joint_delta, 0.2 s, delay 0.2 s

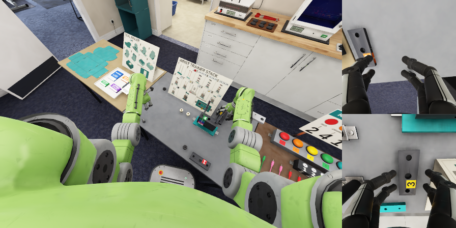R joints 13 16 46 25 147 106 67, 585 -314 40, 0 1 -100, 41 91 0, 62, tips 18 -13 147, 18 66 147, -18 66 147, -18 -13 147. L joints 11 -6 69 35 41 -120 86, 531 285 89, 1 0 -100, -55 -83 -1, 63, tips 18 13 147, 18 -66 147, -18 -66 147, -18 13 147. Torso joints 722. Base. Camera 100 13 792, 49 10 -87, 19 -98 0

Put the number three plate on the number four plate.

R502516458499519462516501t500500500i500501500m500501500r500500500 L500500500500500500500501t500501500i500500500m500500500r500500500 B500500500
